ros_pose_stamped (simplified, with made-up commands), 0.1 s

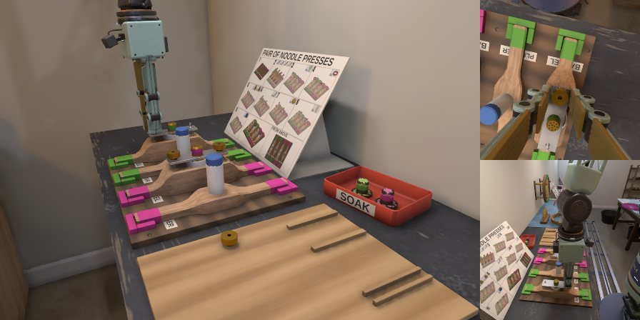R 548 177 99, 0 0 -100, -8 100 0, 35. Camera 398 -697 329, 38 85 -37, 90 -42 -3
pose: {position: {x: 0.5481, y: 0.1767, z: 0.0991}, orientation: {x: -0.042, y: 0.999, z: -0.002, w: 0.001}}
gripper: {position: 0.0348}

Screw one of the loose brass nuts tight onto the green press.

pose: {position: {x: 0.5481, y: 0.1767, z: 0.0991}, orientation: {x: -0.043, y: 0.999, z: -0.002, w: 0.001}}
gripper: {position: 0.0158}
